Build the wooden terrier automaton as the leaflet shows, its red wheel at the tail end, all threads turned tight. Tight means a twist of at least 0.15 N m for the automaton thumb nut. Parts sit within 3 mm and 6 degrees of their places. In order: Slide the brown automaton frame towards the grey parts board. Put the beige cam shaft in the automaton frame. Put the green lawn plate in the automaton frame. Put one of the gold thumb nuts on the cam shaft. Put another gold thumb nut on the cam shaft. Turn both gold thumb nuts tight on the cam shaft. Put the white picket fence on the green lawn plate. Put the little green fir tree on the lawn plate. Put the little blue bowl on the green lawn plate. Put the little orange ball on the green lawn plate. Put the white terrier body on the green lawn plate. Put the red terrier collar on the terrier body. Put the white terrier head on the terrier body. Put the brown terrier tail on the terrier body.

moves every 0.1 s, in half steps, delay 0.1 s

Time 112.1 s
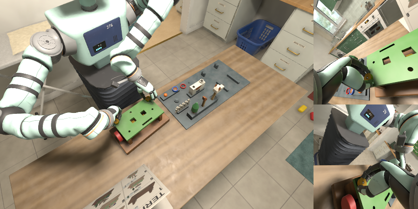C557 R457647327499600499546501589016t512524604i520552604m505553604e376613313 L488647355500600500414500552016t514473604i520445605m504444605e517567414

R501496506500602498500t503523492i498492498m500489496 L500496504500602502500t501479492i498510497m500514495
R501496506500602498500t502519494i499494498m500492497e439476516 L500496504500600502500t501480492m500513495
R500496504502602498500t502514496i499497499m500495498 L500498504498602500500t501482494i499508498m500511496
R500498504502602498500t502511497i500499499m500496498 L500498504498602502500t500485495i500506499m500509497
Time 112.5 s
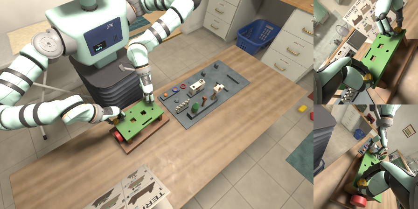C557 R457647327499600500596501529017t511523604i520552605m505553605e362606316 L488647355501600501477499597016t514473604i519446604m505444605e536579428

R501498506500600500500t503508498i499500500m500497499 L500498504500600502500t500487496i500505499m500508497
R501496506500598500500t503506499m500498499 L500496502500598500500t500489496i499504499m500507497e522542522
R501496506500598498500t504507499m500496499 L500496502500598500500t500492498i499502499m500506498e517570506
R500498504498602500500t504511497i500496499m499493498 L500498502500600502500t500493498i500501499m500505498
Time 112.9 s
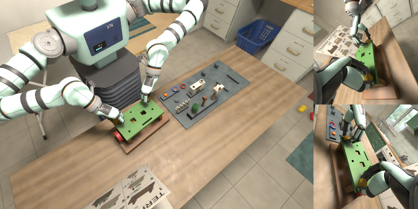C557 R457647327499600501589501455018t512524604i519554605m506555605e367603315 L489647355501600501550499586017t513475604i520446605m505445605e542590434

R502498504498604500500t503512497i500495499m499491497 L498498502500604502500t499492498
R502498504498602500500i499494499m499490497 L498498502500604502500t499488497i500503500m500506498
R500496504498578500500 L496496502500580502500t499484495i499504499m500507497
R500496504496536502500t502510498i499496499m500492498 L496496502498538500500t500483494i499505499m500508497
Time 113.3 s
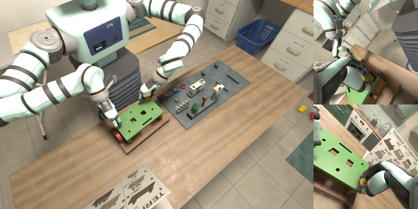C557 R458647327501600501534501406017t513525604i520553605m505555605e386599311 L489647355500600500596500528018t514476604i520446605m505445605e539602426

R498496504t501508498m500493498 Lt499484495m500507498
Rt501506498i500498499m500494498 L494496503t499486496i500503499m500506498
R498496504500500500500t501504499i500498499m500495498 L494496503502502500500t498487496
Rt501502499i500499499 Lt498488496m500505498
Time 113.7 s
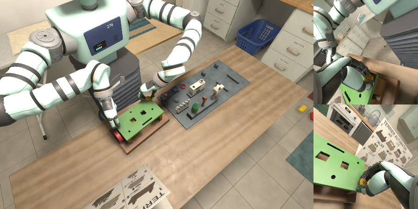C557 R458647327500600500525500403017t513525604i520554605m505556606e388598311 L489647355500600499598501519017t514476604i520446605m505446605e538602425

Lt498489497i499501500
Rt500501500i500499500m500498500 Lt499494499i500501500m500502499
Rt500501500i500500501m500500501 Lt500499500i500501500m500500501
R500498504t500499500i500501500m500501500 Lt500501500i500499500m500499500
Rt500499500i500501500m500501500 Li500498500m500498500
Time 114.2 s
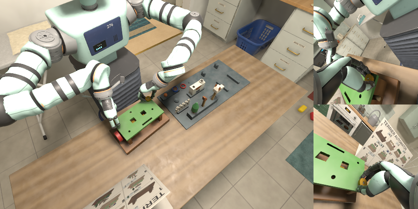C557 R458647327500600500525500403020t513524604i520555606m505557607e388598311 L489647355499600499598501518020t514478605i520446605m505445606e538602425

R498498502500478500500t500498500i500502500m500502499 L498498502500476498500t500501500i500497500m500497500
R498498504500438500500t500497500i500503500m500503500 L498498502500434498500t500501500i500496500m500496500
R498496504500410500500t500496500i500504500m500504500 L498498504500408500500t500502500i500498500e527454546
R496496502500402500500m500502500 L498496504500400500500m500498500
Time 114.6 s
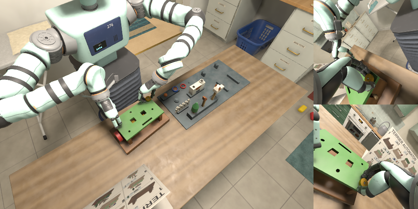C557 R458647328499600501561501421025t513521604i520558605m505560606e376604312 L489647355501600500582500558025t514479605i520442605m505441605e542597431

R496496500500402498500i500502500 L498496504500400500500i500499501
R498496500500404498500t500499500m501499499 L498496502498402502500t499501500i500498501m500499500
R500496500500404498500i500501500e461508514 L498498502498402502500
R502496500500404498500 L500498502500398500500
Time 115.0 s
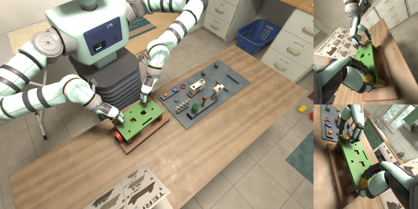C557 R457647328499600500599501484028t513519604i520560605m505560605e362605316 L488647356500600500519500598028t513481605i520441606m505440606e540582432

R502498500502402498500t500499500 L500496500500398498500
R500496500502402500500 L500496500498398498500
R500496502502420498500 L500496502500396498500i500499500
R500496504502460498500 L500496502500398498500
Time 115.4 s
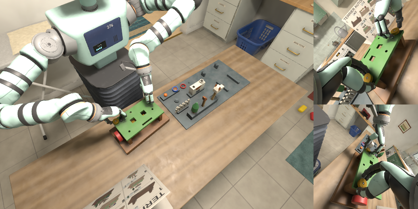C557 R457647327500600500586500551029t512519604i520560605m506560605e366610315 L488647355498600500444499583028t513481605i520441606m505440606e527572420

L500496502500398496500
L500494504502398496500
L500494504502416496500
L500494502500458498500
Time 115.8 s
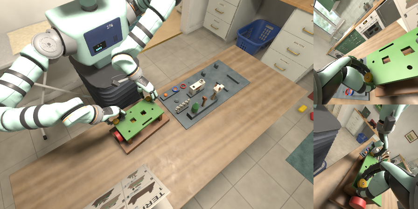C557 R457647327501600500584499555029t512518604i520560605m506560605e367610315 L488647355499600500403500525029t513481605i520440606m505440606e507564409

hold
hold
L500498504500500498500
R498496502
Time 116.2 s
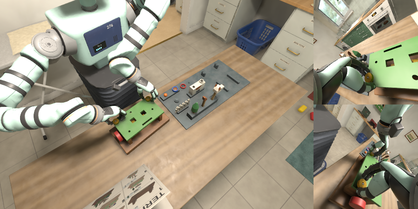C557 R457647327500600500584499555029t512518604i520560605m506560605e367611315 L488647355500600499402500520029t513481605i520440606m505440606e506563408

hold
hold
R500498504498498500500t500502500i500498500m500498500 L502496504500498500500t500497500i500504500m500503500
Rt500505500i500495500m500495500 L502498504t500494500i500506500m500506500
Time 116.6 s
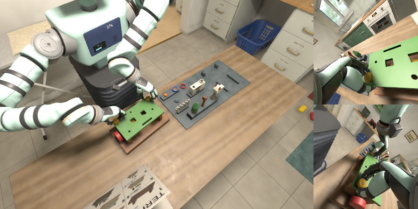C557 R457647327501600500583500555029t512518604i520560605m506560605e367610315 L488647355500600499402500519028t513481605i520440606m505440606e505563408

L500498502500498500500i500506500
R500498502t500499500i500495500m500495500 L498498502500500500500i500502500m500501500
Rt500504499i500498499m500499499 Lt500491497i499506498m500505498
Rt501517495i499493498m499494497 L498496504t502481492i498511496m500510495
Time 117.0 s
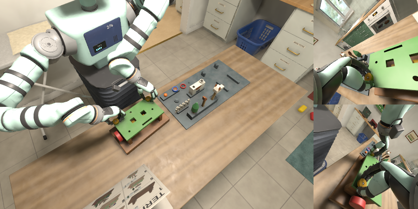C557 R457647327500600500583500555022t513520604i520554605m506554605e367611315 L488647355500600500402500519019t513475605i520444606m505443606e505563408

R498496504500502502500t503532488i498487495m499487494 L498496504500502500500t503474488i498515494m499514493
R498496504500506500500t505540479i497482492m499483491 L498496504500506500500t503473487i498516494m499516493
R500496504500524500500t505537480m499483491 L498496504500524500500t504469484i497518493m499518492
R502496504500546500500t504537479i497481492m499481490 L500496504500544500500t504468482i497519492m500518491
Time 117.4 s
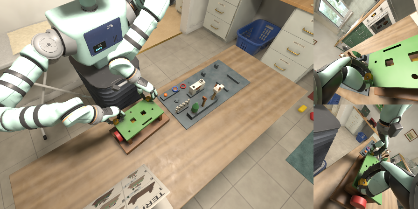C557 R457647327500600500588500548015t514525604i519552604m505553604e365610315 L488647355500600500404500528015t513472603i520445605m504444605e507564409

R502496504500554500500t503534482i498483493m499482491 L500496504500552500500t504469483i497519493m501517492
R502496504500554500500t502532483m502483492 L500496504500554500500t503471485i497518493m501516493
R502496502500556500500t500532483i502481492 L500496502500554502500t502473487i496516494m501515494e561534526
R500496502500556500500t499531485i501483494m501484493 L498496502500554502500t501475488i497515494m500513494
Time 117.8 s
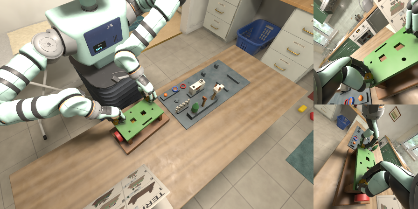C557 R457647327500600500600500507015t516525604i518551604m509553604e362605317 L488647355500600500423500564015t515472604i520446605m504444605e519568415

R499496506500556498500t499529487i499487495m496486494 L498496504498554500500t500478490i498513495m501512495
R499496506500556500500t501525490i498493498m495488495 L498496504498554500500t499482493i498511497m500510496
R500496502500554500500t503520494i499496499m498490496 L500496502500554500500t497488496i498507498m500507497
R500496502500552500500t504516495i500497499m499491496 L500496502500554500500t497486495i498508498
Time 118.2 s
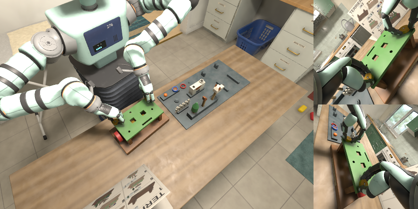C557 R457647327500600500594500465015t510525604i520550604m505554605e363603316 L488647355501600500456501590016t516473604i520446605m505445605e530575422

R500496502500532500500t504514496i499497499m500492497 L500496504500554502500t496483494i499509497m500508497
Rt503512497i499497499 L500496504500550502500t497479491i499512496m500509496
Rt503513496m499490496 L500496504498530500500t497476489i499514495m500511495
Rt503516495i499495498m499489495 Lt497475489m500512495
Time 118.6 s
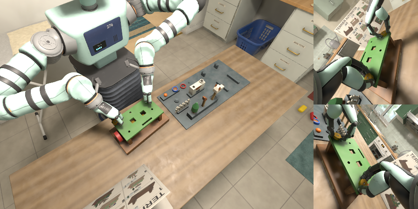C557 R457647327500600500588500452016t511524604i520551605m506555605e365603315 L488647355500600499488501599015t517473604i520446605m504446604e537581428

Rt503518494i499494498m499488495 Lt496474488i498515495
Rt503521492i499492497m499487494
Rt503524491i499491497m499486494 Lt495475488i498514495
Lt494477489i498513495m501511495
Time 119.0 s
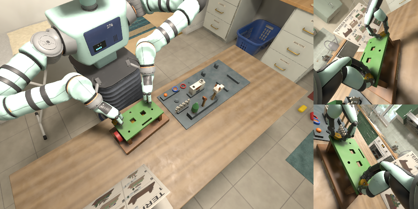C557 R457647327500600500588500452015t512525604i520550604m505554605e366603315 L488647355500600499488501599014t517472603i520446605m504446604e537581429

Rt504525491i498491497m500485494 L498496504t494478490
Rt504524491 L498494504502502500500t493479491i498512496m501510496
Rt503522491i499492497m500486494
Rt502520493i499493498m500489495 Lt493480491m500510496
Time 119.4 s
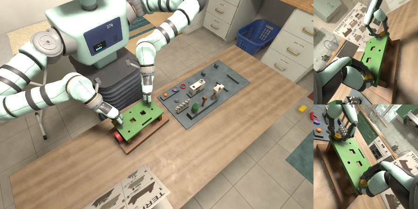C557 R457647327500600500588500452015t512525604i519550605m505554605e366603315 L488647355500600500488500599015t516473604i521446605m505445605e537580428

Rt502518494i499495498m499490496 Li498511496
Rt502516495m499491496 Lt493481492m500509496
Rt501508498i500497499m500495498 Lt496490496i499505498m500505498
R500498504500502500500t500501500i501500500m501500500 Lt501500500i501500500m500501500
